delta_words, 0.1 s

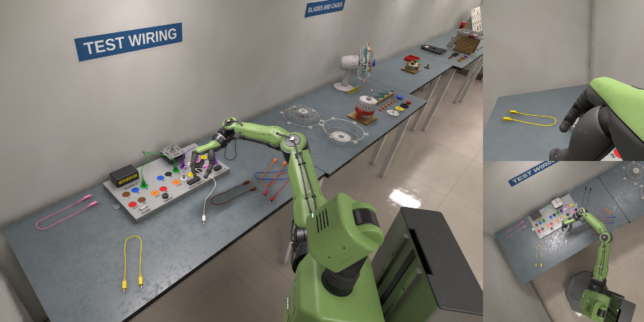R -87 778 921, -7 75 -66, -95 -25 -19, 14, tips 15 26 124, 15 67 125, 6 43 74, -10 40 66. Base. Camera 957, 5 61 79, 100 -9 0

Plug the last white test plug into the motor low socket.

R right 13 down 48 near 3 tipnear 2 tipright 3 close 1t500500500i500500500m500500500r500500500 B500500500
